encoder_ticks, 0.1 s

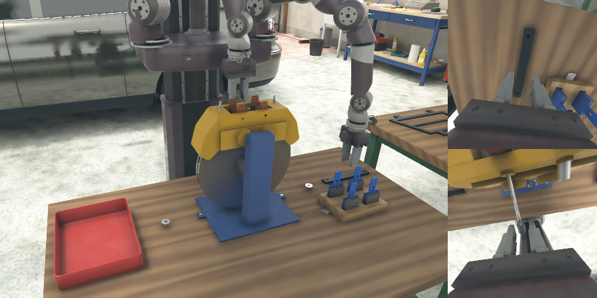R joints -52 5 54 104 1 18 -129, 234 37 1013, 0 1 -100, 1 -100 -1, 28. L joints 40 68 36 66 1 9 -132, 346 432 774, 0 0 -100, 100 -1 0, 36. Torso joints 849. Base. Camera 1196 -398 1377, -82 33 -46, 37 93 1
1454,2100,2660,3228,2054,2248,581,28,2507,2822,2456,2804,2058,2155,552,36,849,0,0,2048

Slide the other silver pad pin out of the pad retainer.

1455,2092,2655,3233,2054,2256,581,28,2507,2822,2456,2804,2058,2155,552,36,849,0,0,2048
